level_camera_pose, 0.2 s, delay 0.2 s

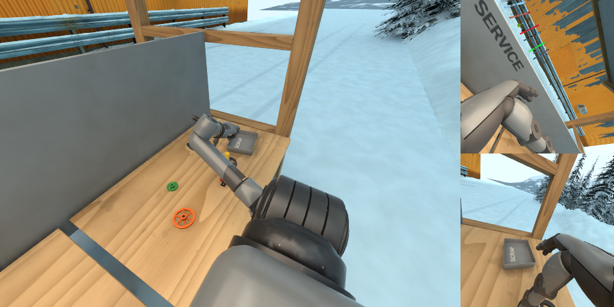R -24 493 691, -6 93 37, 77 -19 60, 96, tips 17 -13 122, 29 106 123, 6 107 125, -13 40 67. L -577 78 -137, 18 -10 98, 93 -30 -20, 96, tips 17 13 122, 29 -106 123, 6 -107 125, -18 -107 121. Base. Head -62 41. Camera 706, 0 65 76, 100 0 0
R494623423494593537577481560096t500500500i500500500m500500500r500500500 L356519216518490598593470480096t500500500i500500500m500500500r500500500 B500500500 E500500

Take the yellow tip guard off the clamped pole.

R495620403494593536577482561096
